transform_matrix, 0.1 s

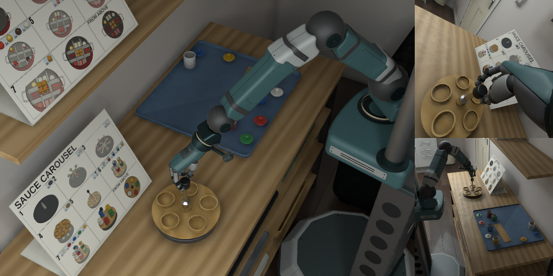R 398 532 172, 0 0 -100, 55 83 0, 4, tips -1 33 124, 31 59 125, 7 44 70. Base. Camera -294 1330 1473, 42 -55 -73, -79 -61 0
matrix: -0.832 0.555 0.000 0.398 0.555 0.832 -0.003 0.532 -0.002 -0.003 -1.000 0.172; gripper: 0.004; thumb: -0.001 0.033 0.124; index: 0.031 0.059 0.125; middle: 0.007 0.044 0.070
base: 0.000 0.000 0.000

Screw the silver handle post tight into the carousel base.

matrix: -0.832 0.555 0.000 0.398 0.555 0.832 -0.003 0.533 -0.001 -0.003 -1.000 0.173; gripper: 0.000; thumb: 0.011 0.041 0.124; index: 0.024 0.050 0.122; middle: 0.007 0.044 0.069
